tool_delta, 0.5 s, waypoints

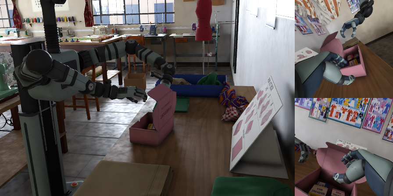R -47 397 1275, 61 68 42, 79 -48 -37, 40, tips 13 13 104, 18 66 105, 4 66 105, -10 63 101. L 36 456 1446, -38 87 -31, -8 31 95, 40, tips 13 -13 104, 18 -65 105, 3 -66 106, -10 -66 102. Base. Camera 577, -1 29 96, 100 4 0

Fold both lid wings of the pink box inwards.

R409517441522517529501t500500500i500500500m500501499r499503501 L481503458525540442501t500500500i500500500m500500500r500500500 B500500500
